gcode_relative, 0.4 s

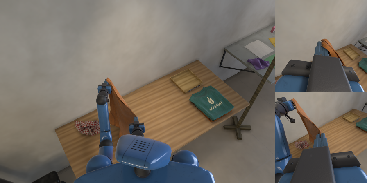R 477 23 1418, 93 4 -36, 4 -100 0, 3. L 845 233 1417, 98 -10 -18, -10 -100 0, 2. Base. Camera -385 9 2741, 64 -1 -77, -5 -100 -3

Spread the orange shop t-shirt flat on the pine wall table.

T1 G91 G1 X11.5 Y-27.2 Z-45.0 A-0.1 B2.5 C0.1 S0.3
T2 G91 G1 X12.3 Y-27.3 Z-45.3 A0.3 B2.2 C-0.2 S0.0
